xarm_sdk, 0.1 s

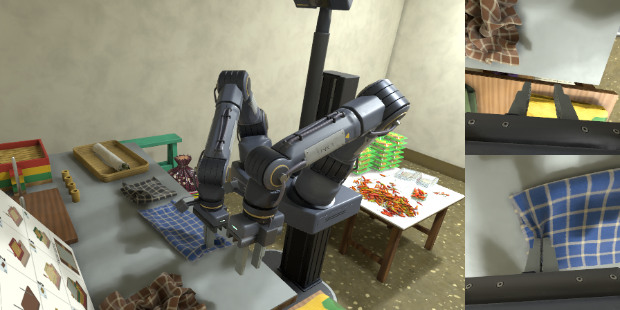R 474 134 796, -1 -1 -100, 1 -100 1, 2. L 527 362 913, 9 0 -100, -100 0 -9, 34. Base. Camera 904 759 1390, -57 -72 -39, -80 59 7
right.set_servo_cartesian([473.5, 133.9, 796.5, 179.3, 0.3, 0.6])
right.set_gripper_position(14)
left.set_servo_cartesian([526.7, 361.8, 912.7, -175.0, -0.2, -89.9])
left.set_gripper_position(262)
base.move(0.0, 0.0, 0.0)

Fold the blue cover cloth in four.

right.set_servo_cartesian([474.1, 129.5, 807.7, 179.6, 0.1, 0.6])
right.set_gripper_position(0)
left.set_servo_cartesian([526.6, 361.7, 913.0, -175.0, -0.2, -89.9])
base.move(0.1, -0.1, 0.0)
